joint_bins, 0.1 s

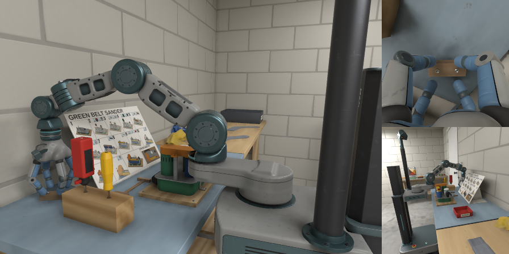R joints 5 -14 48 68 -1 64 31, 712 66 39, 0 1 -100, 93 -37 0, 53, tips 0 -36 157, 35 0 157, 0 36 157, -36 0 157. Torso joints 572. Base. Camera 64 668 370, 29 -94 -17, -95 -30 1

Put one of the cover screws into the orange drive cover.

126 130 125 129 129 131 140 86 128 127 128 128 128 128 128 128 128 127 128 128 128 128 128 128
